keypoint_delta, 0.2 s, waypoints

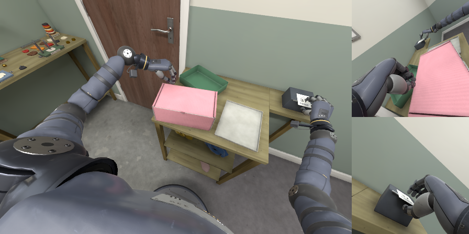R 678 501 437, 33 57 75, 23 -82 52, 30, tips 15 24 125, 21 70 125, 4 69 125, -13 69 122, -28 70 109. L -21 408 506, 42 91 5, -90 42 -11, 0, tips 15 -43 124, 21 -54 126, 4 -50 126, -13 -51 122, -28 -53 110. Base. Camera 584, 0 82 58, 100 0 0

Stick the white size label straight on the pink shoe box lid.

R501502504502493504498507495t500505500i500495500m500495500r500494500l500495500 L500500500t500497499i500502500m500501500r500499500l500500500 B500500500
